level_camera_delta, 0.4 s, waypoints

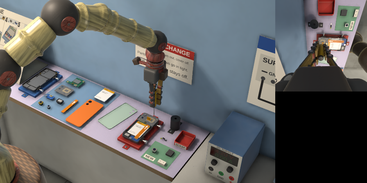R 66 1153 1384, 0 100 1, -48 1 -88, 15. Camera 1280, 0 62 78, 100 0 0

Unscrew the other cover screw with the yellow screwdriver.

R511515499500508500485
